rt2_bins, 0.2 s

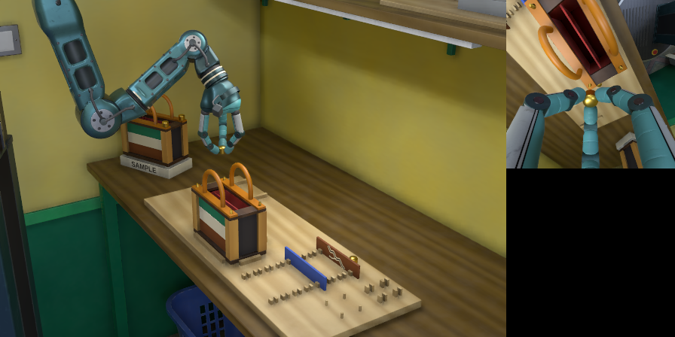R 426 47 244, 0 1 -100, -78 62 0, 15, tips 0 -16 152, 13 8 152, -13 8 152. Base. Camera 332 -1420 813, 10 91 -39, 99 -12 -1

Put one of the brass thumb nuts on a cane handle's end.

0 129 92 132 128 128 126 254 128 128 128 128 128 128 128 128 128 128 128 128
